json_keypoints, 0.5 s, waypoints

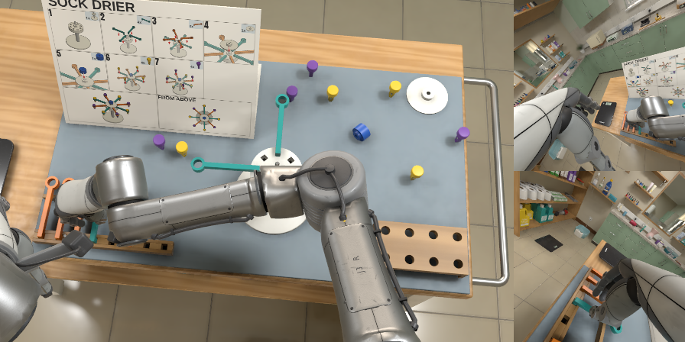R 697 -111 83, -1 0 -100, 71 71 -1, 18, tips 16 34 135, 25 68 135, 7 67 135, -12 68 131. L 560 -48 482, 0 0 -100, -100 0 0, 104, tips 9 10 133, 25 -112 135, 6 -113 135, -11 -113 131. Base. Camera 258 -165 1165, 27 -23 -94, -64 -77 1
{"right": {"points": [698.1, -110.1, 203.4, 683.9, -123.9, 83.5, 710.6, -97.2, 83.2], "thumb": [15.7, 33.7, 134.6], "index": [24.5, 67.7, 135.5], "middle": [6.5, 67.5, 135.3], "ring": [-11.8, 67.8, 131.4]}, "left": {"points": [560.0, -48.6, 602.4, 497.9, -48.4, 482.6, 621.6, -48.3, 482.3], "thumb": [8.8, 9.9, 133.1], "index": [24.9, -112.5, 134.8], "middle": [6.5, -112.6, 135.3], "ring": [-11.4, -113.2, 131.3]}, "base": [0.0, 0.0, 0.000]}

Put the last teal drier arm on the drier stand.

{"right": {"points": [699.1, -111.1, 164.1, 685.9, -124.6, 44.1, 711.9, -97.2, 44.1], "thumb": [15.6, 33.1, 134.6], "index": [25.1, 68.3, 135.8], "middle": [6.5, 67.7, 135.3], "ring": [-11.8, 67.4, 131.5]}, "left": {"points": [559.2, -49.2, 602.8, 497.2, -49.1, 482.9, 620.9, -49.0, 482.8]}, "base": [0.0, -0.1, 0.000]}
